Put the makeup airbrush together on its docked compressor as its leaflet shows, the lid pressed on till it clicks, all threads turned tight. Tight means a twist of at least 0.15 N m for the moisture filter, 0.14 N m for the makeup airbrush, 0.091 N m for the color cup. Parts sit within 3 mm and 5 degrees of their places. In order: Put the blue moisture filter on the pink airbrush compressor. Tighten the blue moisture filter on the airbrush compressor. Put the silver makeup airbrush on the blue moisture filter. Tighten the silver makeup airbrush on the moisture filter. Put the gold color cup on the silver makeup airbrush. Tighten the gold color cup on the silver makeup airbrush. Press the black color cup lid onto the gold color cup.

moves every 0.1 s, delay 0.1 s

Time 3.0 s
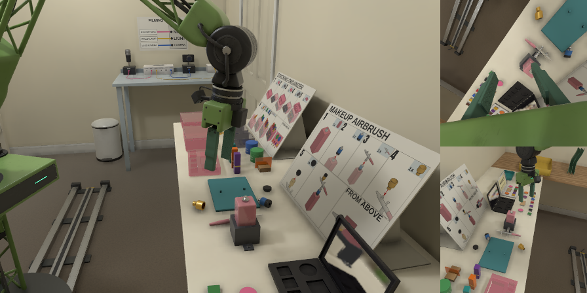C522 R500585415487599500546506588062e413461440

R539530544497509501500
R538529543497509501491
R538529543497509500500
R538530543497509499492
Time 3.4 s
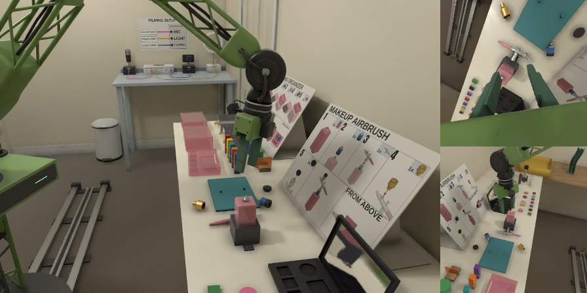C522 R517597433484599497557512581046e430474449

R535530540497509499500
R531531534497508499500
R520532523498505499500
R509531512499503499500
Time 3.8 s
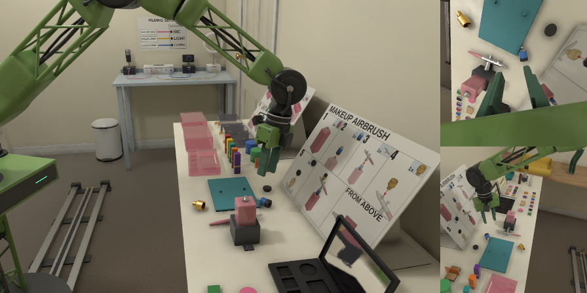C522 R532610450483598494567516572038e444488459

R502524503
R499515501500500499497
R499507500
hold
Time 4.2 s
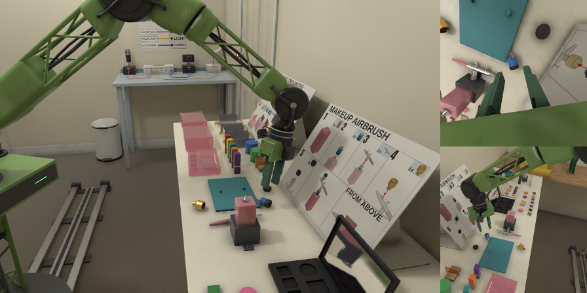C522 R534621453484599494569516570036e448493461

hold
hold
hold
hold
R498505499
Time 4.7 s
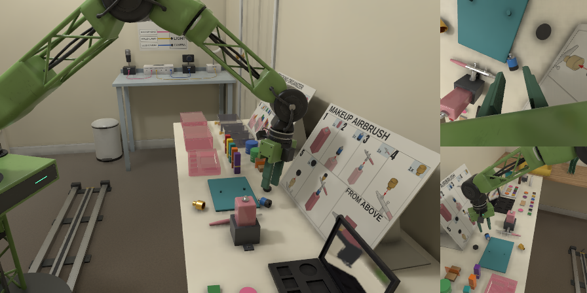C522 R534621453484599494569515570035e448494461

R497512499
R496519498
R495522498
R495522498499499500500
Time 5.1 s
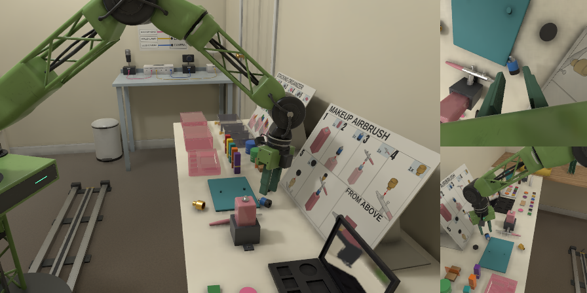C522 R532627452484599494569516570035e449495461

R497519498
R498515499500500500500
R498510499500500500494
R499506500500500500500
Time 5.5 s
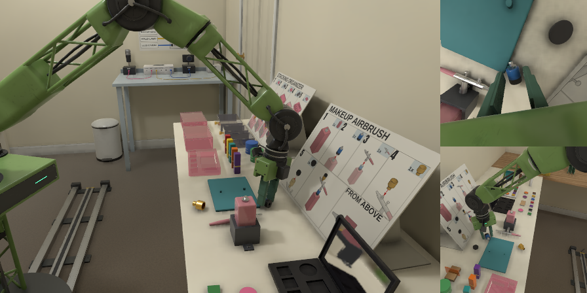C522 R531634452484599493569516571035e452498460

R500503500
hold
R500500500500500499471
hold
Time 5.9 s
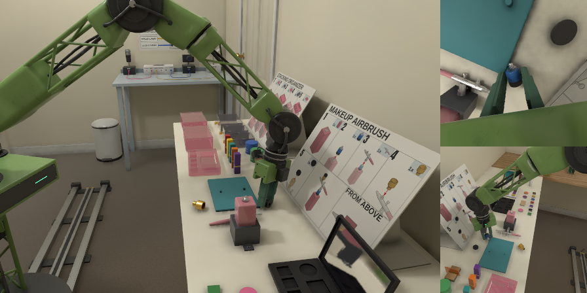C522 R531636452484599493569516571027e452499460

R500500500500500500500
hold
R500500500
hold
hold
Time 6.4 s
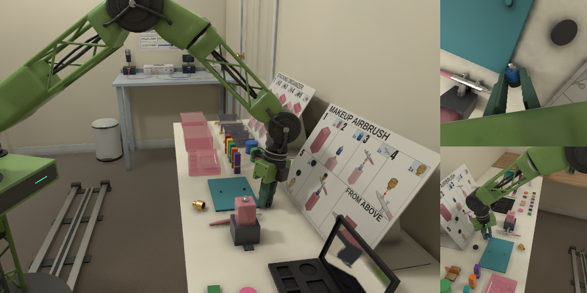C522 R531636452485599493569516571023e452499460

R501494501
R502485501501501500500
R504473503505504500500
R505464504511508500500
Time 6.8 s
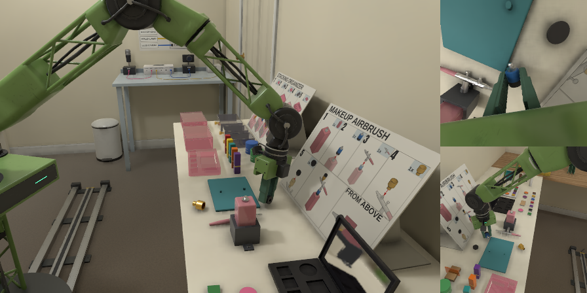C522 R531631452485599494570515570024e451498460

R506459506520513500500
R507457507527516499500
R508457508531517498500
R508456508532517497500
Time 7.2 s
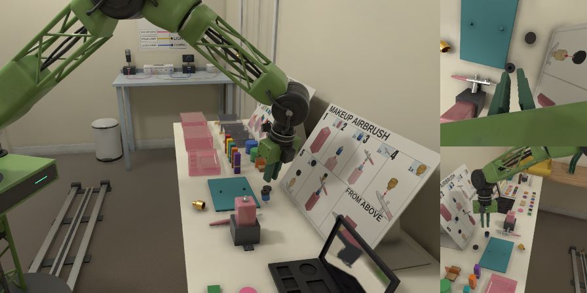C522 R534614455488596526582495557008e446492452

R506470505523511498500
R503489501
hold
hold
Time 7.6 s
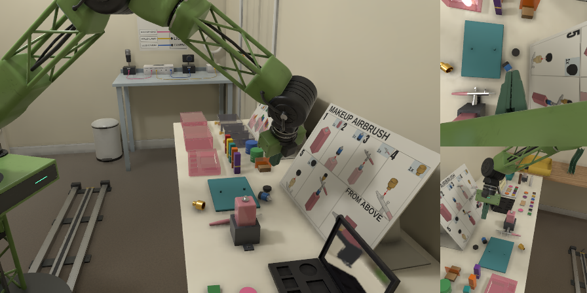C522 R536604457495586551588480543000e443489443

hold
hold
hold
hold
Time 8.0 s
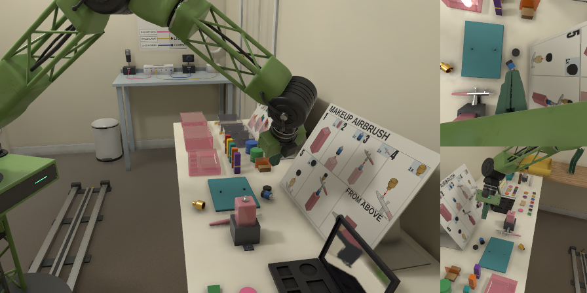C522 R536604456495586551588480543000e443489442

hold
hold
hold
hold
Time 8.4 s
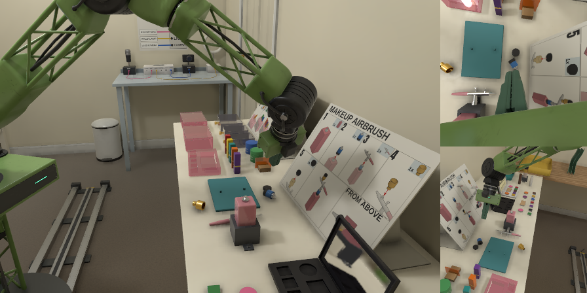C522 R536604456495586551588480543000e443489442

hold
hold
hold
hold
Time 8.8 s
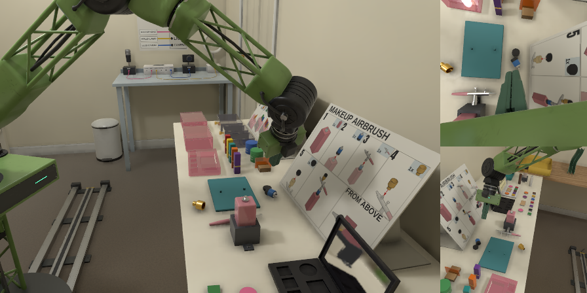C522 R536604456495586551588480543000e443489442

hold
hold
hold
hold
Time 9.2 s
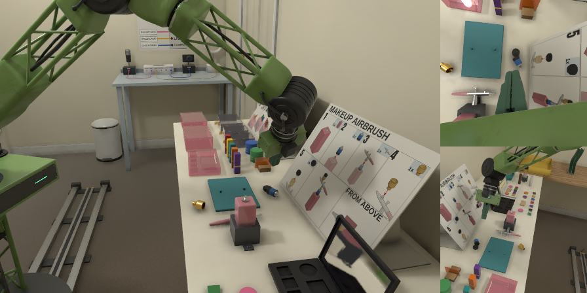C522 R536604456495586551588480543000e443489442

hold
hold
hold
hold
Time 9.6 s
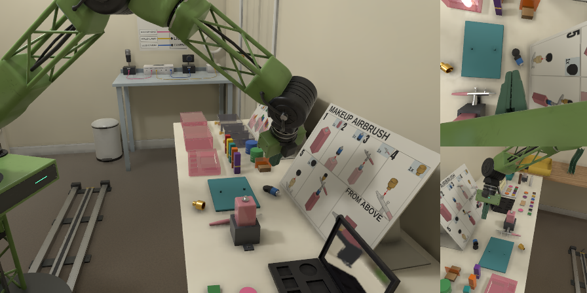C522 R536604456495586551588480543000e443489442

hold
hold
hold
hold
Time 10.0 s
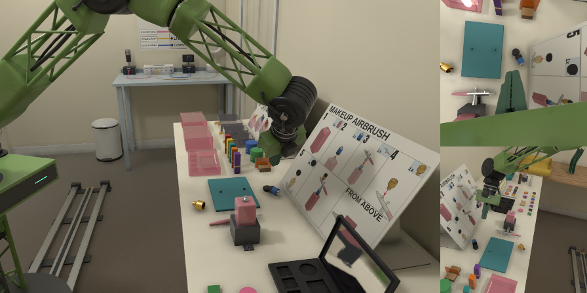C522 R536604456495586551588480543000e443489442

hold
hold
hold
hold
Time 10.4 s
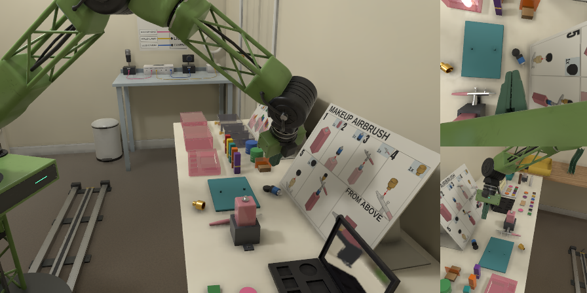C522 R536604456495586551588480543000e443489442

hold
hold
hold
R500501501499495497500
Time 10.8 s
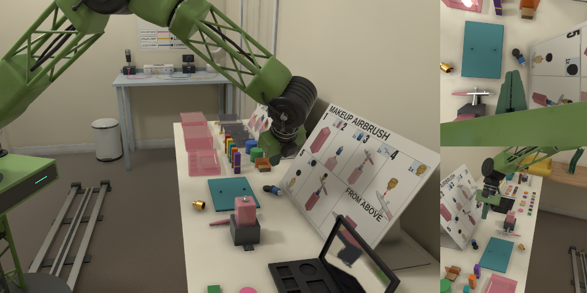C522 R536604456495586551588480543000e443489442

R501503502498488493510
R502505503497479488507
R502508504497471484506
R502509505496465482500
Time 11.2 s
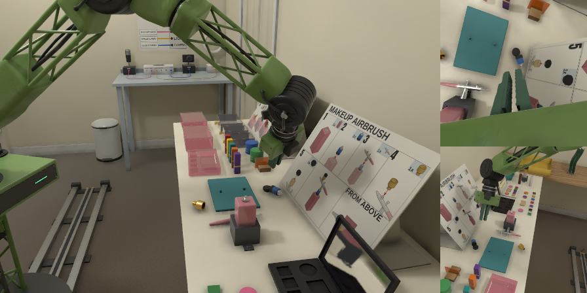C522 R537606457495588547573471562007e443489444

R502509505495463481503
R502509506495462481500
R502509505495461482504
R503509505495460483500
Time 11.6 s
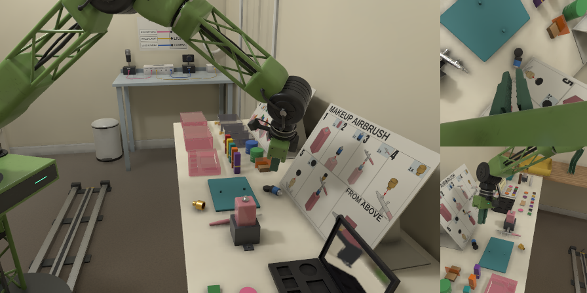C522 R537610460496592539520463591013e443489448

R503509505495460484503
R502509505495460485500
R502510505495459485503
R502509506495459486500
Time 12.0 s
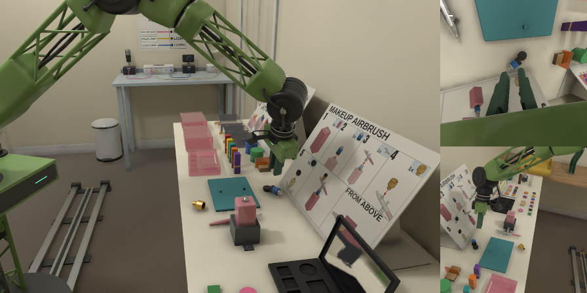C522 R539614462498595530457472586020e444489452

R502508506495459487504
R503509505494458488500
R503509504494458488503
R502509506494458489500
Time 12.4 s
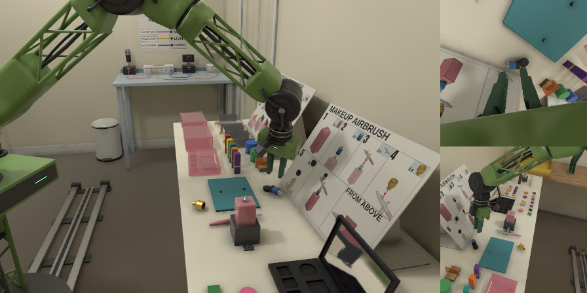C522 R540618464500598522411490545027e445490457

R502509506494458490504
R503509506494457491500
R503509505494457491503
R502508505494459492500
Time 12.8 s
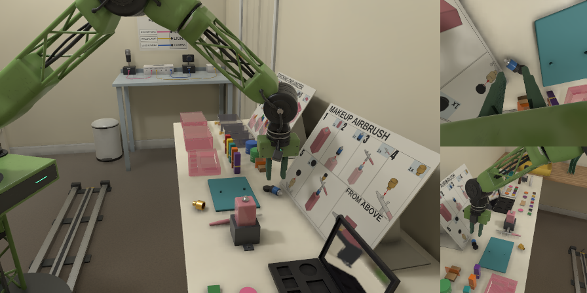C522 R541622466503599514401505484034e446490461

R502507505494462493500
R502506503495471495500
R501504502497482497500
R501502501499491499500
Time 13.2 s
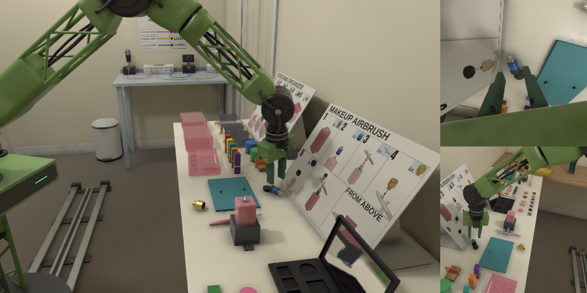C522 R542624468506599509422510439035e446491464

hold
hold
hold
R500504500499500501497
R500509501498500502495
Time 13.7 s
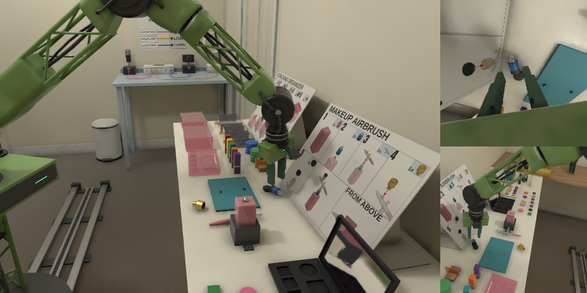C522 R542625468506599509425510435035e446491465

R501515502497500502500
R501518502497500502500
R501519502
R500518501
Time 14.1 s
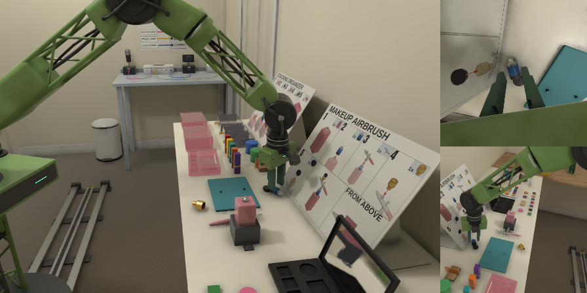C522 R542631469503600505425505435030e449495466

R500512500
R500508500500500500497
R500505501
R500503501
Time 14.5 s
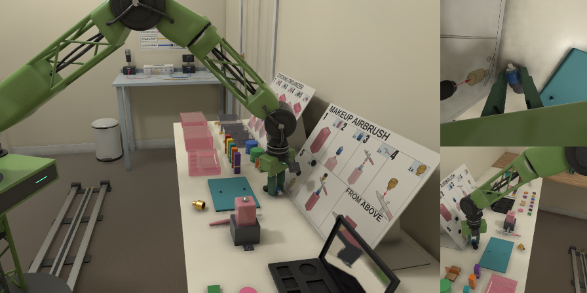C522 R542636469503600505425505435027e452498466

hold
R500500499500500500473
hold
R500500500
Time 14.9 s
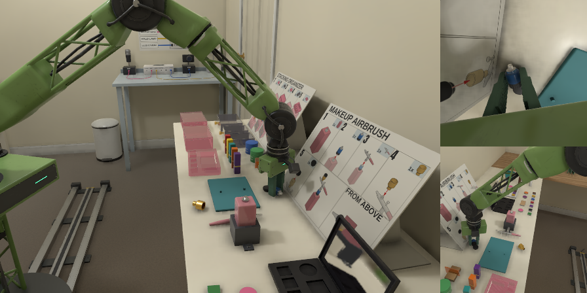C522 R542637469503600505425505435023e452499467

hold
hold
hold
R500494500
R500486499501501501500
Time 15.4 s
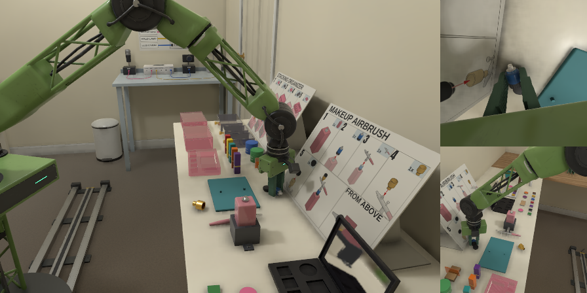C522 R542637469503600505425505435023e452499467

R499475499504508501500
R499469499507516502500
R499465500513528504500
R500467501518538506500
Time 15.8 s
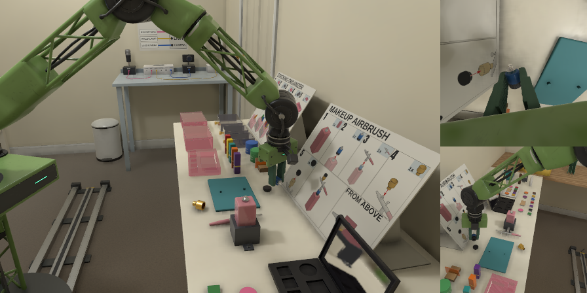C522 R542625469502599512415508449023e449494465

R499468501522542509500
R499466502524543512500
R500466501526543514500
R500467501527542516500
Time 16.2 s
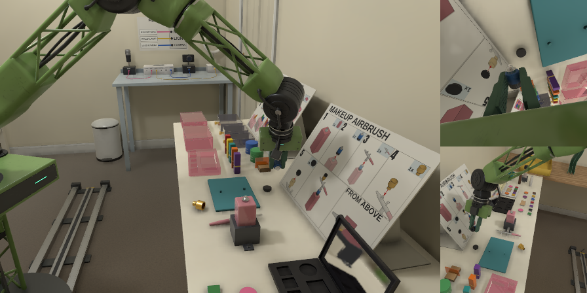C522 R542611470505591540401501510023e444489455

R498469500528540518500
R496474497529539520500
R492482493529537523500
R487490489530535525500
